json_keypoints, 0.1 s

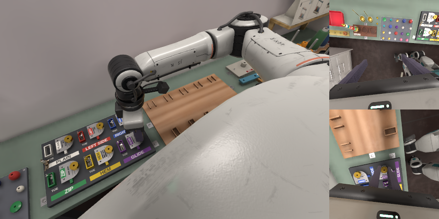R 381 -165 33, 1 1 -100, -84 54 0, 24. L 357 421 304, 0 0 -100, 0 -100 0, 128. Base. Head -42 52. Camera 126 -50 510, 46 -41 -79, -67 -74 0
{"right": {"points": [380.2, -165.9, 153.0, 399.5, -176.4, 33.0, 362.7, -152.7, 33.0]}, "left": {"points": [356.9, 420.8, 424.1, 357.3, 346.7, 304.2, 356.9, 494.7, 304.1]}, "base": [0.0, 0.0, 0.000], "head": [-0.735, 0.909]}

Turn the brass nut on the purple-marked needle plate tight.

{"right": {"points": [380.0, -165.8, 152.9, 395.1, -178.8, 33.0, 367.3, -150.7, 32.9]}}
